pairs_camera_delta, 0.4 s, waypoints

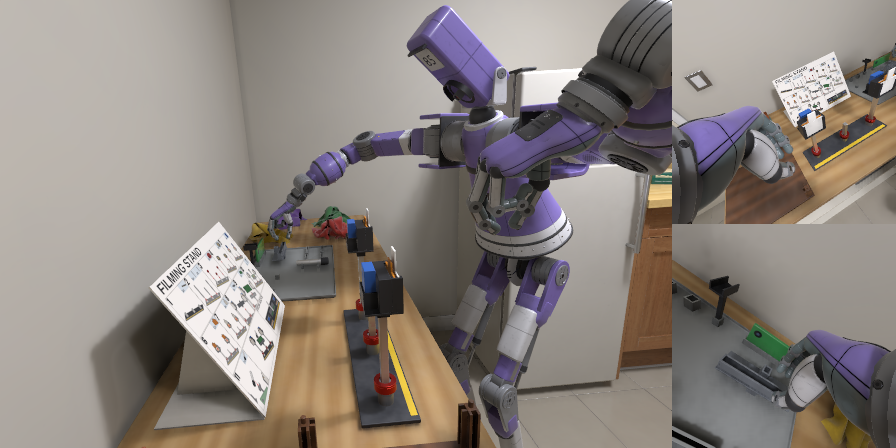R -212 47 1440, 7 97 25, -100 8 -1, 29, tips 15 25 124, 24 69 125, 6 69 125, -10 40 66. L 210 -5 457, 8 87 49, 100 -5 -8, 13, tips 15 -33 124, 24 -60 126, 6 -61 125, -10 -40 66. Base. Camera 1283, -6 -97 -25

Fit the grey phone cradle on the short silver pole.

R: position x=-6 y=+9 z=+12 rotation rx=+0.1 ry=+0.0 rz=+0.3 grip=+1 thumb thumb_x=+0 thumb_y=+0 thumb_z=+0 index index_x=+0 index_y=+0 index_z=+0 middle middle_x=+0 middle_y=-1 middle_z=+1 ring ring_x=+0 ring_y=+0 ring_z=+0 | L: position x=+0 y=+0 z=+0 grip=-1 index index_x=+0 index_y=-1 index_z=+0 ring ring_x=+0 ring_y=+0 ring_z=+0 | base forward=+0 left=+0 turn_left=+0.0
